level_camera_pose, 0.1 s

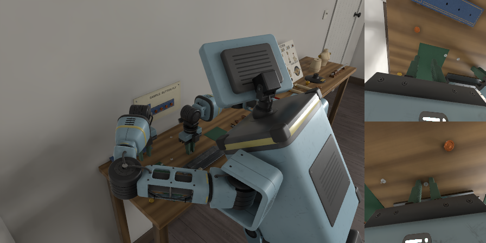R 32 811 1014, 0 100 0, 71 0 71, 20. L -165 722 871, 1 100 0, 71 0 70, 30. Base. Camera 1623, 0 53 85, 100 1 0
R508703503500600500571500571020 L459681468501600500571500570030 B500500500

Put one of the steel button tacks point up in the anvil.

R508702504500600500571500571000
